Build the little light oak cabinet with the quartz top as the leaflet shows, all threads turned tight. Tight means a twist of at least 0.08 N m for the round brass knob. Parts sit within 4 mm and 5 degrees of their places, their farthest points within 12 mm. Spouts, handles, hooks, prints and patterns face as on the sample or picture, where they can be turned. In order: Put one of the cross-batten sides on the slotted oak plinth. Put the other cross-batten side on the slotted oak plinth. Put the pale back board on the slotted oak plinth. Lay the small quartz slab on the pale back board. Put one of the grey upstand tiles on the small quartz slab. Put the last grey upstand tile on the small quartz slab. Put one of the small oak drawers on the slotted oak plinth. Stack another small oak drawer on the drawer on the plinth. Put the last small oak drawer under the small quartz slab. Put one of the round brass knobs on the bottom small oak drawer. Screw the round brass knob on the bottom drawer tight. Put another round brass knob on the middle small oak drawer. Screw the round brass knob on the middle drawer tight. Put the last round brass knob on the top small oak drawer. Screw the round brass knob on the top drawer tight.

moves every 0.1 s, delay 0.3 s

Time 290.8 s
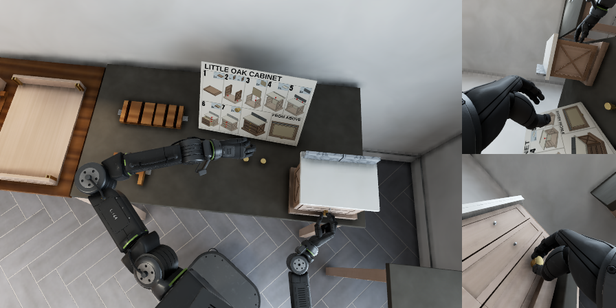C571 R592788292510499600599487490009t507529603i520546604m505556606r492535547l482535543e566798177 L518743342547571553412535531028t513481604i520441605m505440606r492466555l482467550e406725310

R500504501500500501500t503511496i498500500
Rt496506497i499498499m498480491
Rt496511495i499495498m498478490
Rt496514494i499494498m498478489
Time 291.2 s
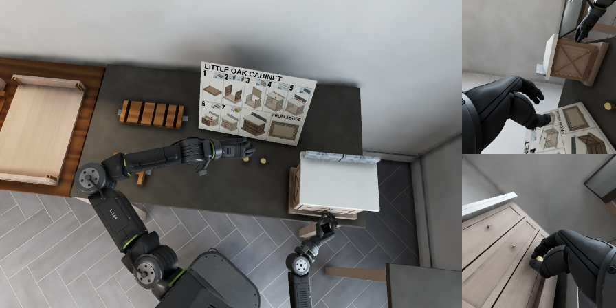C571 R593788292509499600600499491002t519536601i520545603m506557606r492536547l482535543e566798177 L518743342547571553412535531028t513481604i520441605m505440606r492466555l482467550e406725310

Rt498508497i499498499m499489496
R499505501t501500500i500501500m502500500
R500505500t500499500i500502500m503502500
Rt500498500i500503500m501502500
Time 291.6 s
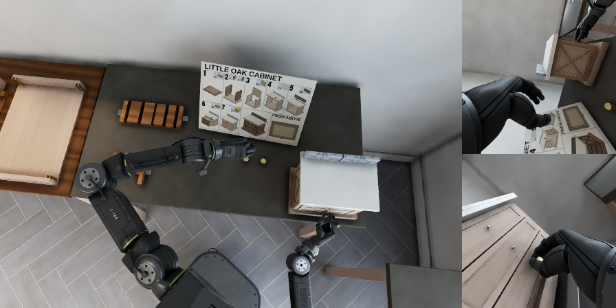C571 R593788292510499600600499490002t519535601i519544603m503555605r492536547l482535543e565798177 L518743342547571553412535531028t513481604i520441605m505440606r492466555l482467550e406725310

Rt499497500i500503500m501502500
R501504498t499497500i500503500m501502500
R500504493t496488502i500510501m501506500r500500502l500499502
R499503485t493484503i500513502m500504500r500499503
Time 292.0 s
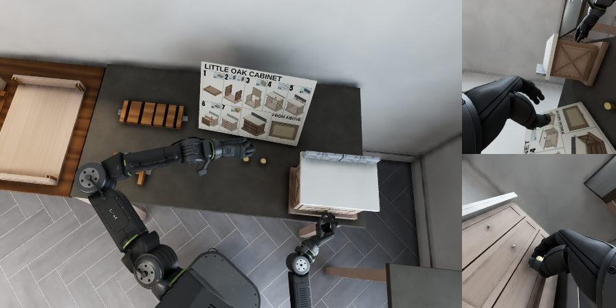C571 R593788292509499600600499491005t520534602i520546603m506558606r492536547l482535543e565798177 L518743342547571553412535531028t513481604i520441605m505440606r492466555l482467550e406725310

R498501478t491483502i499513501m499501499r500498506l501498505
R498499475t495492501i499506501l500499502
R498499478t498499500i499500500m499498500r500500503
Rr500500502l500500501
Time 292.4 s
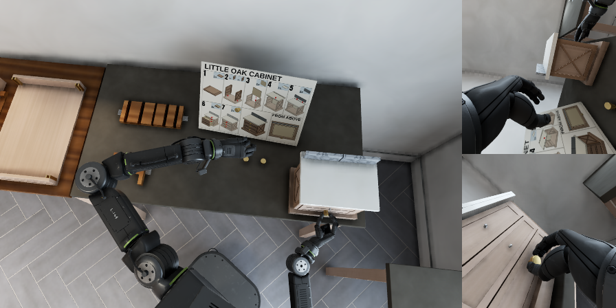C571 R593789290509500600600500491023t517524603i520557604m506563606r492536549l482534544e565798175 L518744343547571553412535531028t513481604i520441605m505440606r492466555l482467550e406725309

Ri500498500r500500502
hold
Rr500500502l500500501
R499500498r500500501l500500501
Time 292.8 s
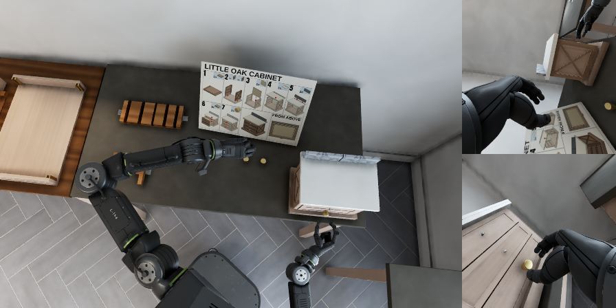C571 R592789283509500600600500491032t512517604i519562605m505561605r492534553l481533547e565797168 L518743342547571553412535531028t513481604i520441605m505440606r492466555l482467550e406725309

R495499496500499499500l500500501
R486496494500496495500l501500501
R475493490499492491500
R464490486499488487500
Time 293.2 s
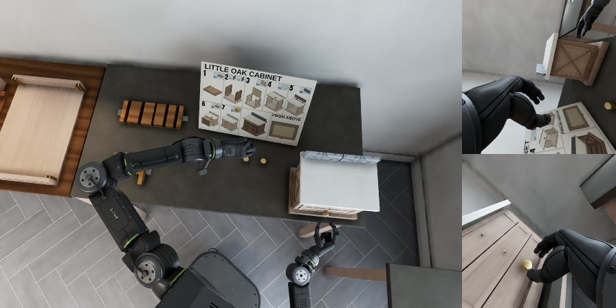C571 R592789283509500600600500491031t512517604i520561605m505561605r492534555l482533548e565797168 L518743343547571553412535531028t513481604i520441605m505440606r492466555l482467550e406725309

R457488484499485484500l500500501
R453487482499484483500
R451486482499483482500
R451487482499483482500
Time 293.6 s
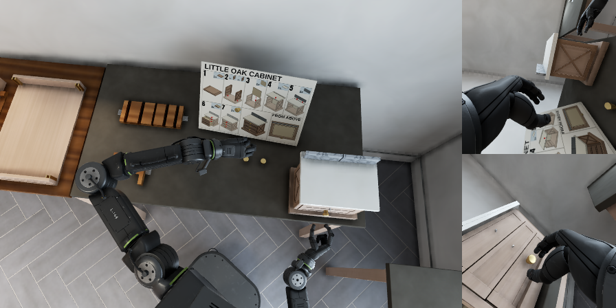C571 R587788281504500600600493496031t512517604i520561605m505561605r492534555l482533549e566796164 L518743343547571553412535531028t513481604i520441605m505440606r492466555l482467550e406725309

R455488484499484483500e511487483
R463489487499487486500
R474492491500491490500
R486495494500495495500
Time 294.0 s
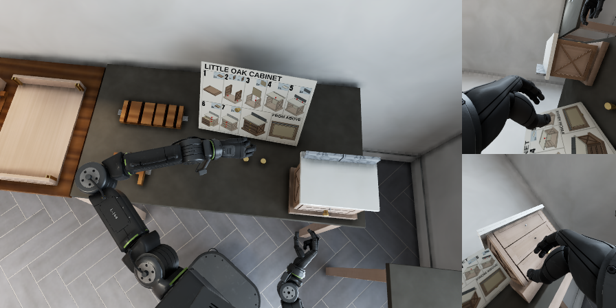C571 R568783275483504599594471517031t512517604i520561605m505561605r492534555l482533550e567793155 L518743343547571553412535531028t513481604i520441605m505440606r492466555l482467550e406725309

hold
hold
hold
hold
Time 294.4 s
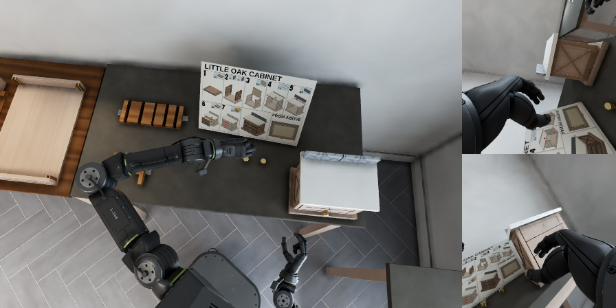C571 R558780272473508596587460528031t512517604i520561605m505561605r492534555l482533550e570790152 L518743343547571553412535531028t513481604i520441605m505440606r492466555l482467550e406725309

hold
B499503501
B497510504
B493521508
B489532513
B485543517
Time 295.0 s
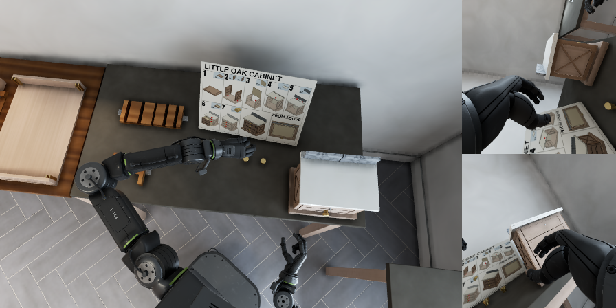C571 R557780271472508596587459529031t512517604i520561605m505561605r492534555l482533550e570790152 L518743343547571553412535531028t513481604i520441605m505440606r492466555l482467550e405725310

B482552520
B479558523
B477562525
B476565526
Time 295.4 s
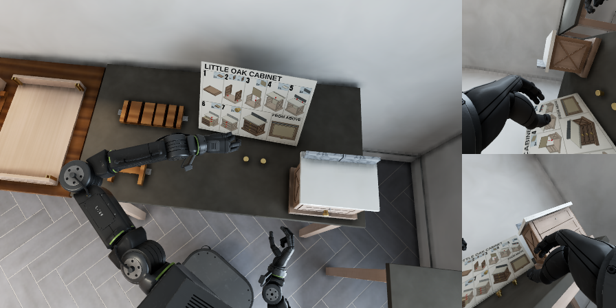C571 R543780278469508595586459532031t512517604i520561605m505561605r492534555l482533550e560790160 L502743348545571554411535528028t513481604i520441605m505440606r492466555l482467550e390725312

B477566526
B478564525
R500500500 B479559523
B480554521
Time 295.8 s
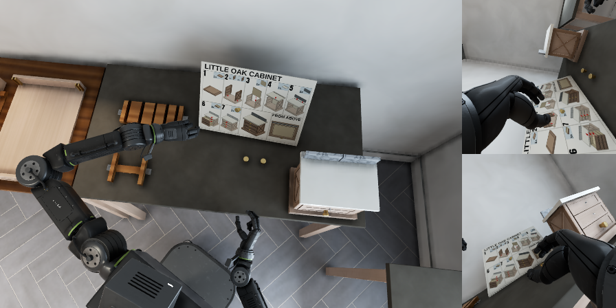C571 R513780292462508592583459538031t512517604i520561605m505561605r492534555l482533550e538790175 L467743359541571557409535522028t513481604i520441605m505440606r492466555l482467550e358725315

B483546519
B487537515
B491526511
B495515506
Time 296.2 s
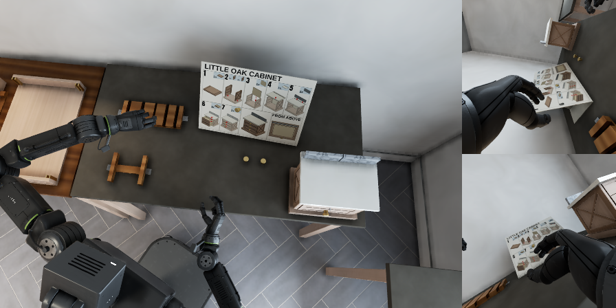C571 R481780305456508589580459543031t512517604i520561605m505561605r492534555l482533550e515790189 L431744368538571560408536516028t513481604i520441605m505440606r492466555l482467550e326725316

hold
hold
hold
hold
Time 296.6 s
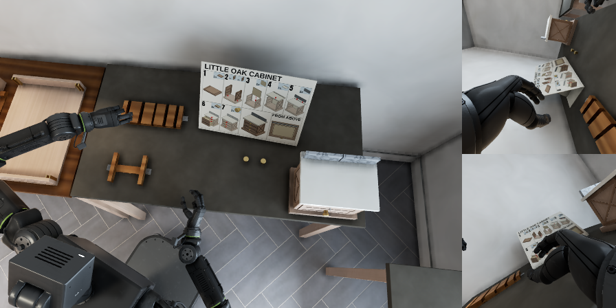C571 R466780309453508588579459546031t512517604i520561605m505561605r492534555l482533550e504789195 L413743371536571561407536513028t513481604i520441605m505440606r492466555l482467550e311725316

hold
hold
hold
hold
